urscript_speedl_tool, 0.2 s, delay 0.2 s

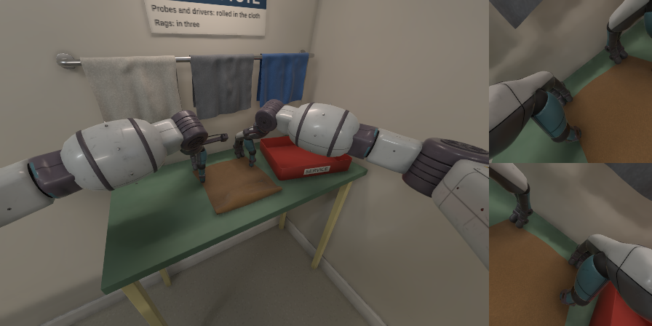R 4 417 680, 0 100 0, -56 -1 83, 66, tips 21 15 153, 30 101 154, 6 101 154. L -173 416 581, 0 100 1, 35 1 -94, 66, tips 21 -15 153, 30 -101 155, 6 -101 155. Base. Head -17 33. Camera 437, 0 54 84, 100 0 0

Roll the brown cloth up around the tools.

speedl(in_tool([-0.003, -0.004, 0.003, -0.06, 0.02, 0.00]), a=5) # right
rq_move(131) # right
set_thumb([0.004, 0.033, -0.002]) # right
set_index([0.000, -0.016, 0.000]) # right
set_middle([-0.003, -0.006, -0.002]) # right
speedl(in_tool([0.001, 0.003, 0.002, 0.06, -0.03, 0.00]), a=5) # left
rq_move(129) # left
set_thumb([0.000, -0.033, -0.006]) # left
set_index([0.000, 0.015, -0.003]) # left
set_middle([-0.001, 0.007, 0.000]) # left
set_base([0.000, 0.000, 0.00])
set_head([0.00, 0.00])
